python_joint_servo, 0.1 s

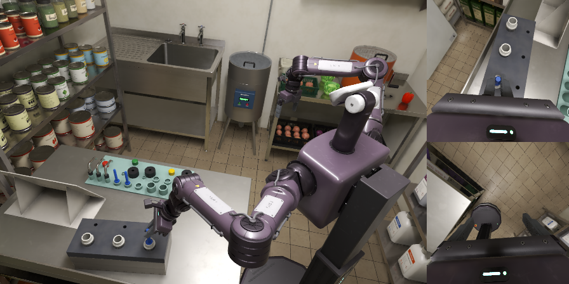R joints -35 144 46 99 -79 40 139, 483 -242 354, 0 0 -100, 0 -100 0, 110. L joints 56 123 -68 125 -61 -23 159, 300 606 223, 26 53 -81, 89 -45 0, 11. Torso joints 750. Base. Camera -270 779 1109, 62 -47 -63, -57 -82 6
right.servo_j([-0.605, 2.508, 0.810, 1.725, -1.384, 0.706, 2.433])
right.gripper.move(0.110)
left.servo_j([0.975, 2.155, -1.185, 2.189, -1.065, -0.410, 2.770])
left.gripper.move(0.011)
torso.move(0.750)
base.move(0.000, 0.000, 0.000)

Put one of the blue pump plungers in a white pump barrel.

right.servo_j([-0.605, 2.510, 0.810, 1.723, -1.385, 0.707, 2.432])
left.servo_j([0.963, 2.141, -1.222, 2.180, -1.028, -0.427, 2.762])
left.gripper.move(0.007)
